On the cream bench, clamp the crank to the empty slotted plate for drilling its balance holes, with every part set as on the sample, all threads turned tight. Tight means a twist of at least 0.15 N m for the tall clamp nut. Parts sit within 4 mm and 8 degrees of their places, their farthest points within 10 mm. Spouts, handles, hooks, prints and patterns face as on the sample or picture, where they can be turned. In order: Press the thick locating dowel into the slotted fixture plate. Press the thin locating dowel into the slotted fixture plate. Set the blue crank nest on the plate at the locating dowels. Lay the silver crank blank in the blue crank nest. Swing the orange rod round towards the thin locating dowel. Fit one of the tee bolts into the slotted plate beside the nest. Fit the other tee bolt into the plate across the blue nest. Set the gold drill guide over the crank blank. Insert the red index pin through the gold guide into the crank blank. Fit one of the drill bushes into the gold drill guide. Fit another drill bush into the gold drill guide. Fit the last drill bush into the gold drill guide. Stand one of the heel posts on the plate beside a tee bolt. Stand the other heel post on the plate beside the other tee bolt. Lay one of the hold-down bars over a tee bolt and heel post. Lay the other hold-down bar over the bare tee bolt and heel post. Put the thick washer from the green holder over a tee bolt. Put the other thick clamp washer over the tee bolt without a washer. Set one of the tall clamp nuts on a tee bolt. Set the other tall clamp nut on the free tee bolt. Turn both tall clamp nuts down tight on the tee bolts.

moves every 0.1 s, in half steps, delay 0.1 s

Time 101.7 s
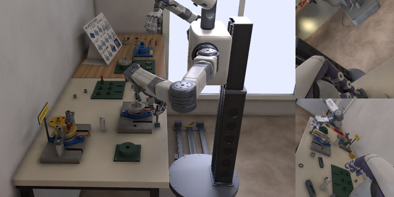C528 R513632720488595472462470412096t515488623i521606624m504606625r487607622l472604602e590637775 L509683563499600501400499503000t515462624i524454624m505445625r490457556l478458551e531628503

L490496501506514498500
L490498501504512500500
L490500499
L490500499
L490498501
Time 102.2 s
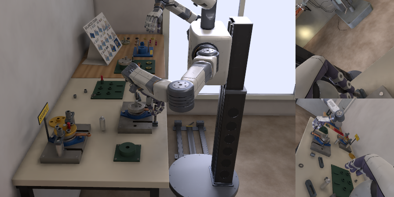C528 R513632720488595472462470412096t515488623i521606624m504606625r487607622l472604602e590637775 L507682563500600504401500512000t515462624i524454624m505445625r490457556l478458551e528628504

L490498501
L490500501
hold
L496498500
hold
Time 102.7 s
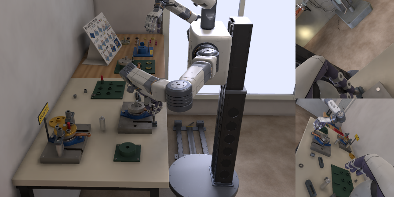C528 R513632720488595472462470412096t515488623i521606624m504606625r487607622l472604602e590637775 L505682563500600504401500512000t515462624i524454624m505445625r490457556l478458551e527628504

hold
hold
L508498503
L514498501
L516498501
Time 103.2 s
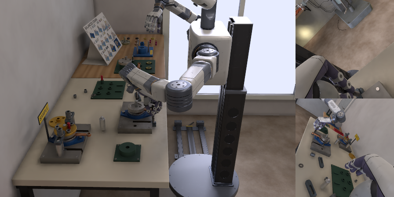C528 R513632720488595472462470412096t515488623i521606624m504606625r487607622l472604602e590637775 L505682563500600504401499512000t515462624i524454624m505445625r490457556l478458551e528629504

L514498501
Lt498489496i498505498
hold
hold
L504496502500500496500
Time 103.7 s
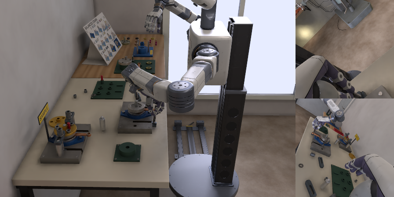C528 R513632720488595472462470412096t515488623i521606624m504606625r487607622l472604602e590637775 L507683563500600504401499512000t515463624i523455624m505446625r490457556l478458551e529629503

L506496502500498494500
L506496502499494488500
L508494503499492484500
L508494503501494486500
L506496502501496490500
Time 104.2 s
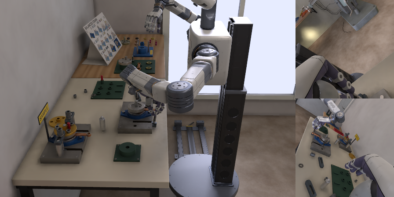C528 R512632720488595472462470412096t515488623i521606624m504606625r487607622l472604602e590637775 L508682563508600504401508507000t514464624i523455624m505446625r490457556l478458551e528629504

L506496504500498494500
hold
L506496504500500498500
Lt498487495m501506496
hold
L504496504498500496500
